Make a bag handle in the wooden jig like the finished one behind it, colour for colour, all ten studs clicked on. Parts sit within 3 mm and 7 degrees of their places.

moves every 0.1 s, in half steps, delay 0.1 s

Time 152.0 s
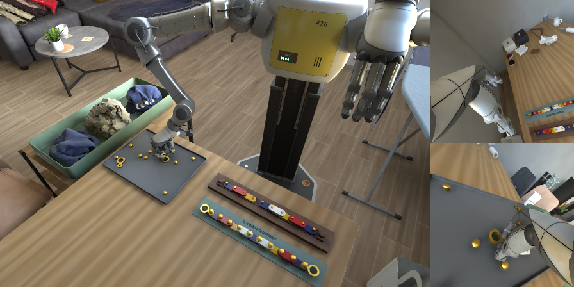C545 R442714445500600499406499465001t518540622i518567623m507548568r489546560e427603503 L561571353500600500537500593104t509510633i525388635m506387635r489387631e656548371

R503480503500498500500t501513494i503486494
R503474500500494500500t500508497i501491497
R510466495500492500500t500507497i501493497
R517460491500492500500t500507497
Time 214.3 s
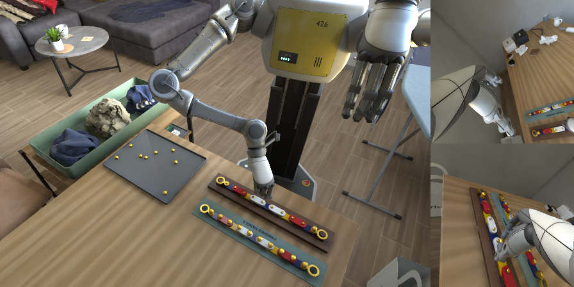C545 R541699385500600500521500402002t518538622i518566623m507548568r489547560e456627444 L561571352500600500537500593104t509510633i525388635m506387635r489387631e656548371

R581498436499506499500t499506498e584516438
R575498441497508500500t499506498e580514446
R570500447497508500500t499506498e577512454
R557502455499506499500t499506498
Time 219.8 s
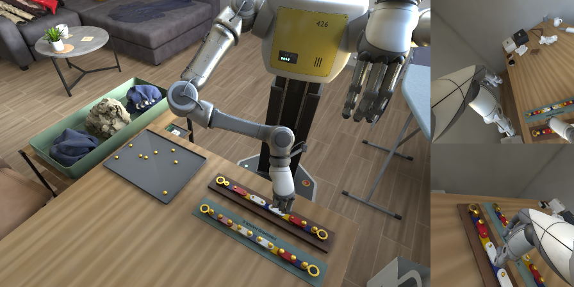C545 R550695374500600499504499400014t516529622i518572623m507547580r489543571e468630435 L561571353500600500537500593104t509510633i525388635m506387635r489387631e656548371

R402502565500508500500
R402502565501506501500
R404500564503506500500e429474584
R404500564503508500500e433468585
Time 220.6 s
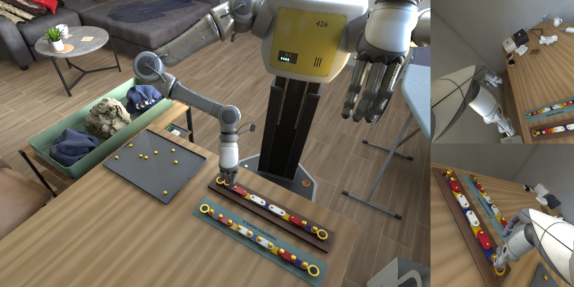C545 R508695400500600499493499400014t516529622i518572623m507547580r489543571e437621471 L561571353500600500537500593104t509510633i525388635m506387635r489387631e656548371

R407500564501508501500e465450595
R405500562500506500500e472444593
R405498562500506500500e476440594
R405500562500508500500e484442588
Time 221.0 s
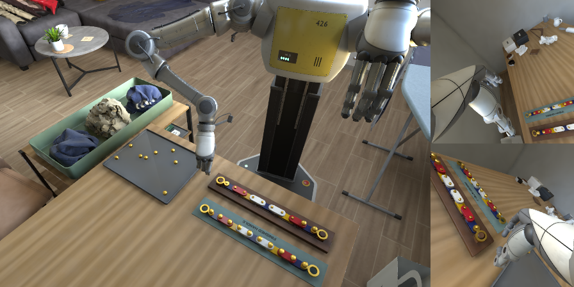C545 R488695414500600499488499401014t516529622i518572623m507547580r489543571e429610493 L561571353500600500537500593104t509510633i525388635m506387635r489387631e656548371

R405500562500508500500e492442580
R409506561500508500500
R416510556500508500500
R430518547501506501500
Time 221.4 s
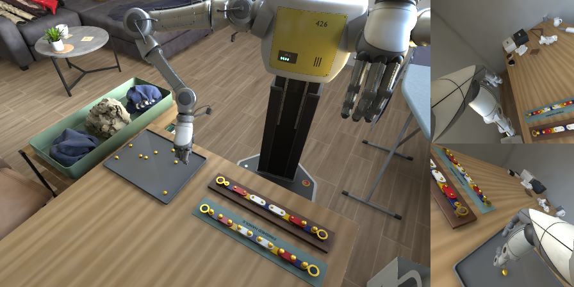C545 R465696428500600499482499402014t516529622i518572623m507547580r489543571e427596514 L561571353500600500537500593104t509510633i525388635m506387635r489387631e656548371

R444524538501506501500
R462528527500506500500
R479528516500506500500
R493522507
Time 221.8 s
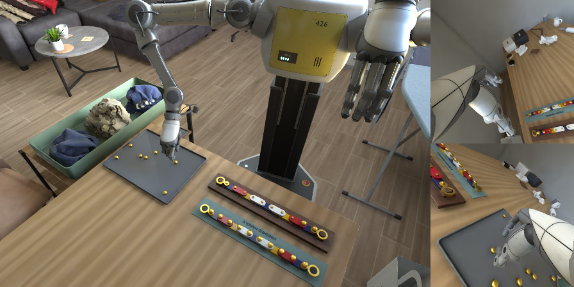C545 R455701435500600500478500402014t516529622i518572623m507547580r489543571e428595519 L561571353500600500537500593104t509510633i525388635m506387635r489387631e656548371

hold
hold
hold
hold
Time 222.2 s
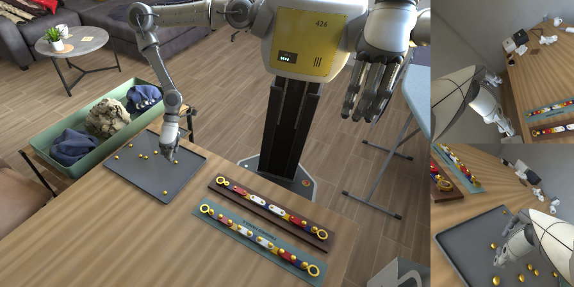C545 R454704436500600500477500403014t516529622i518572623m507547580r489543571e428597520 L561571353500600500537500593104t509510633i525388635m506387635r489387631e656548371

hold
R506498500
hold
hold
hold
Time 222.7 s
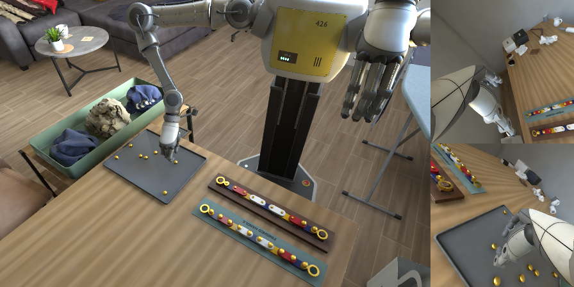C545 R454704436500600500477500403014t516529622i518572623m507547580r489543571e428597520 L561571353500600500537500593104t509510633i525388635m506387635r489387631e656548371

R503516500
R503534500
R501538501e502532489
R500530500e502526489
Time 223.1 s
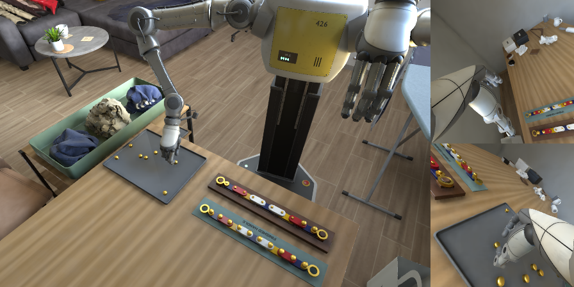C545 R454709436500600500477500403014t516529622i518572623m507547580r489543571e428600519 L561571353500600500537500593104t509510633i525388635m506387635r489387631e656548371

R501522501e501518493
R503516503
R503510503
R501506501
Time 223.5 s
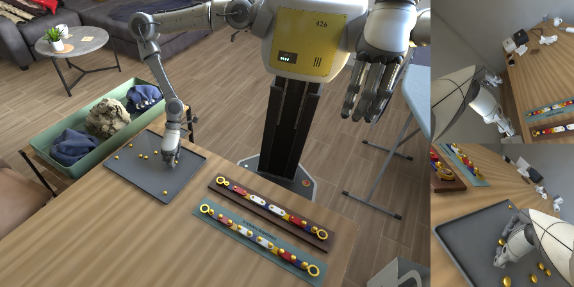C545 R454714436500600500477500403014t516529622i518572623m507547580r489543571e429604518 L561571353500600500537500593104t509510633i525388635m506387635r489387631e656548371

hold
R501502501
Ri500500501
hold
Rt500501500
Rt501505500i501496501
hold
Rt501505500
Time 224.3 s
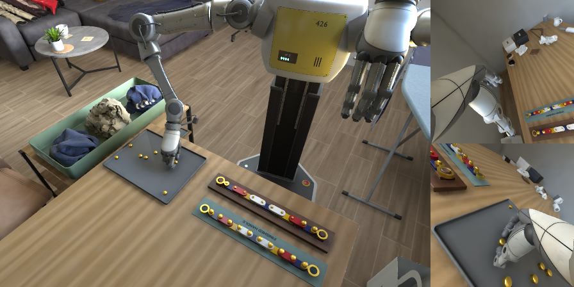C545 R454714436500600500477500403013t516530622i518571623m507547580r489543571e429605518 L561571353500600500537500593104t509510633i525388635m506387635r489387631e656548371

Rt501505500i500495500
Rt501505500i500495500
Rt501505500
Rt501505500i501495500
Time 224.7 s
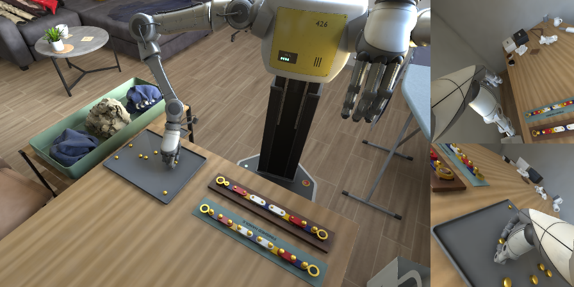C545 R454714435500600499477499403004t517537622i518569624m507547580r489543571e429605518 L561571353500600500537500593104t509510633i525388635m506387635r489387631e656548371

Rt500501500i500499500
Rt500502499i501496499r500500499
Rt500505498i501493497m500500497r500500497
Rt500506498i501492497
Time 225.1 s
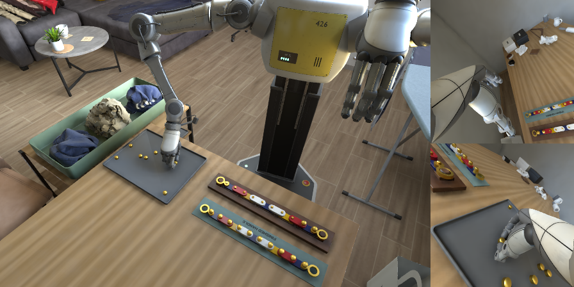C545 R454714435500600499477499403003t518539622i518569624m507547580r489543571e429605518 L561571353500600500537500593104t509510633i525388635m506387635r489387631e656548371

Rt500506498m500500496r500500497
Rt500505498m500500497r500500497
Rt500505498m500500497r500500497
Rt500505498m500500497r500500497
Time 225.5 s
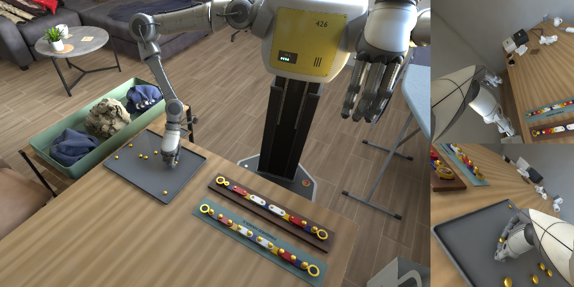C545 R454714435500600500477500403002t518540622i518568623m507547576r489543567e429605518 L561571353500600500537500593104t509510633i525388635m506387635r489387631e656548371

Rt500505498m500500497r500501497
hold
Rt500505498m500500497r500501497
hold
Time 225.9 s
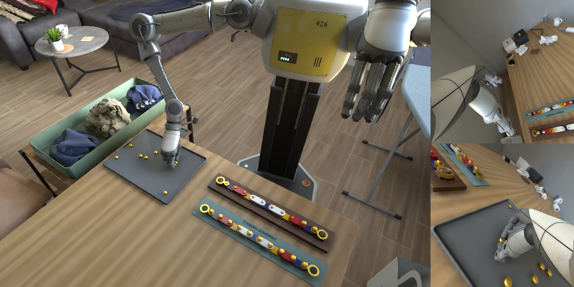C545 R454714435500600500477500403001t518540621i518568623m507547572r489544564e429605518 L561571353500600500537500593104t509510633i525388635m506387635r489387631e656548371

Rt500505498m500500497r500501498
R503500503
R503496503t500505499m500501498r500501499
R503490503
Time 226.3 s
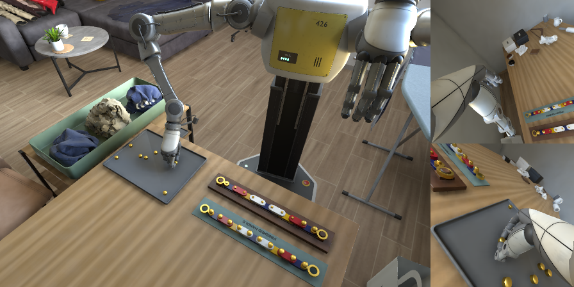C545 R454714435500600500477500403001t518540621i518568623m507547569r489545561e429605518 L561571353500600500537500593104t509510633i525388635m506387635r489387631e656548371

R501480501
R503474500
R508466497
R515460492
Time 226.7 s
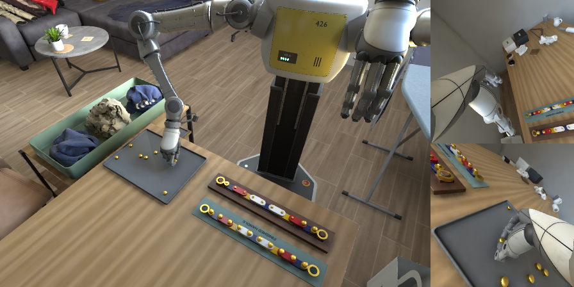C545 R454711436500600500477500403002t518539622i518567623m507548568r489546561e428603518 L561571353500600500537500593104t509510633i525388635m506387635r489387631e656548371

R526458486
R542460478
R556466465
R570472456e498522443
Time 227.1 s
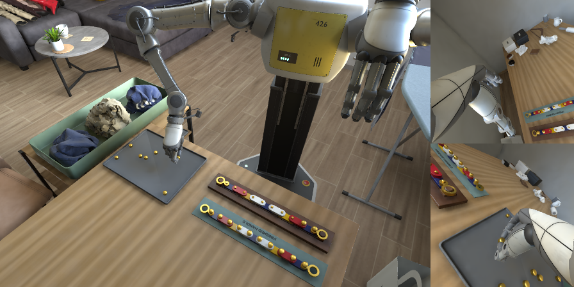C545 R459703433500600500477500403002t518539622i518567623m507548568r489546561e428599516 L561571353500600500537500593104t509510633i525388635m506387635r489387631e656548371

R583480451e500536432
R590488447e505552426
R594494442e513564417
R594496442e520564410
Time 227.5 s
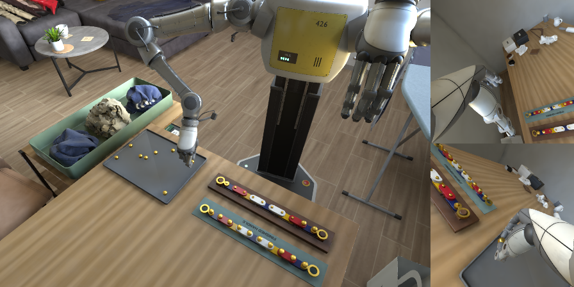C545 R475699422500600500477500403002t518539622i518567623m507548568r489546561e428606504 L561571353500600500537500593104t509510633i525388635m506387635r489387631e656548371

R595498443e528564404
R595498443e534560404
R594498442e542558403
R594498442e550554404
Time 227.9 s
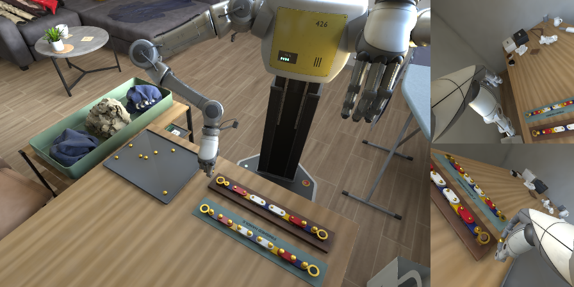C545 R495699409500600500477500403002t518539622i518567623m507548568r489546561e433620484 L561571353500600500537500593104t509510633i525388635m506387635r489387631e656548371

R595498443e555548404
R594496442e562542405
R594498442e568540411
R594498442i501494498r500501500e573534415
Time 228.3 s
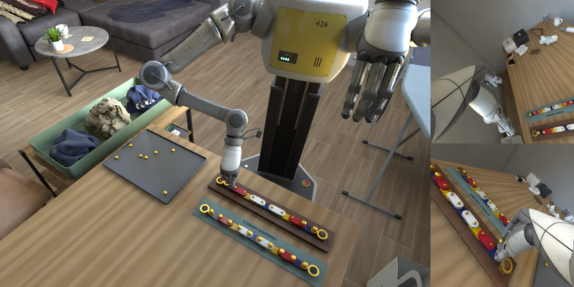C545 R515699397500600500477500403002t518539622i518567623m507548568r489546561e445630464 L561571353500600500537500593104t509510633i525388635m506387635r489387631e656548371

R594496442e576528417
R592498444e579524423
R592498444t500506498e582520428
R591498445e584516435
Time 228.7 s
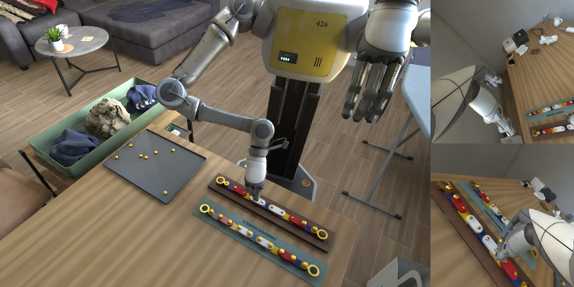C545 R535699384500600500477500403002t518539622i518567623m507548568r489547561e461637446 L561571353500600500537500593104t509510633i525388635m506387635r489387631e656548371

R584498450e580512443
R574500454e573508453
R562502462e563506463
R550504470e553504472
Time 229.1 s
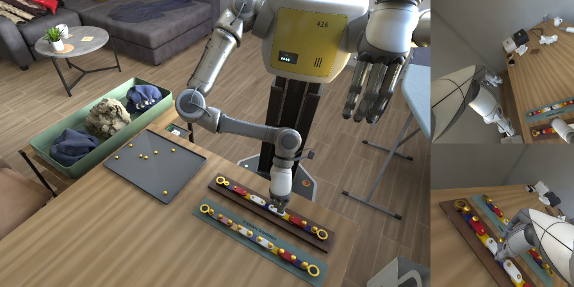C545 R553699372500600501477501403002t518539622i518567623m507548568r489547561e478639434 L561571352500600500537500593104t509510633i525388635m506387635r489387631e656548371

R536506479e540504483
R526508486e529504489
R513506495
hold
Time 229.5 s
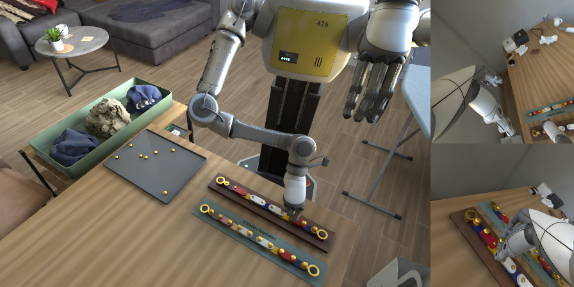C545 R562701367500600500477500403002t518539622i518567623m507548568r489547561e487640429 L561571352500600500537500593104t509510633i525388635m506387635r489387631e656548371

hold
hold
hold
R497498503
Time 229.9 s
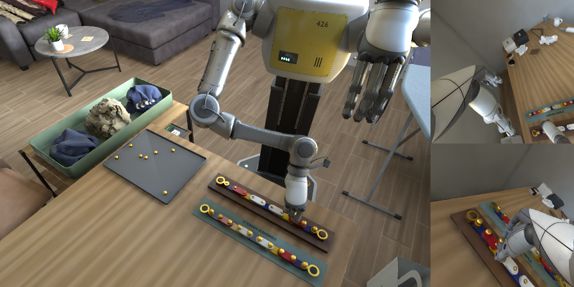C545 R562701367500600500477500403002t518539622i518567623m507548568r489547561e488641429 L561571352500600500537500593104t509510633i525388635m506387635r489387631e656548371

R496500504
hold
R497498503
hold
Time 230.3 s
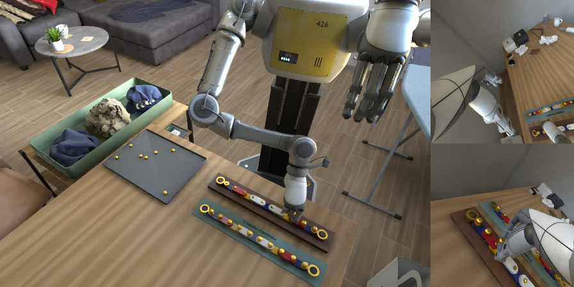C545 R562702367500600500477500403002t518539622i518567623m507548568r489547561e487641430 L561571352500600500537500593104t509510633i525388635m506387635r489387631e656548371

hold
R501504501
R503512500
R503516500
R500514500
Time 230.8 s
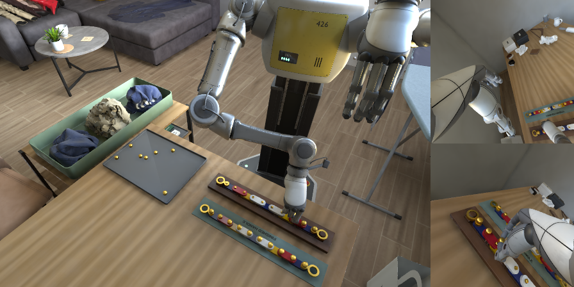C545 R562703367500600500477500403002t518539622i518567623m507548568r489547561e488641430 L561571352500600500537500593104t509510633i525388635m506387635r489387631e656548371

R499510501
R499508501
R500508503
R500506503
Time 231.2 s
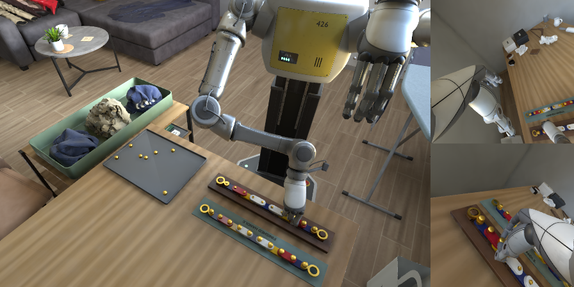C545 R562706366500600500477500403002t518539622i518567623m507548568r489547561e489643430 L561571352500600500537500593104t509510633i525388635m506387635r489387631e656548371

R499504504
hold
R499498501
hold
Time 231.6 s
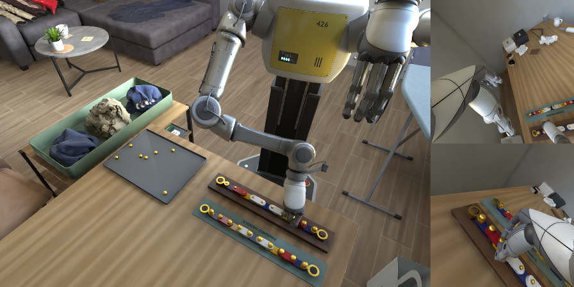C545 R562707367500600500477500403002t518540622i518567623m507548568r489547561e489643431 L561571352500600500537500593104t509510633i525388635m506387635r489387631e656548371

hold
hold
Rt500503499i500497499
Rt500501500i500499500
Rt500499500i500501500
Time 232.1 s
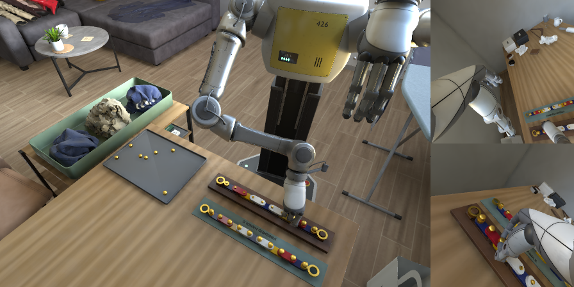C545 R562707366500600500477500403002t518539622i518567623m507548568r489547561e489643431 L561571352500600500537500593104t509510633i525388635m506387635r489387631e656548371

Rt500499500
Rt500499500i500501500
Rt500499500i500501500
Rt499495500i499505500m500500501
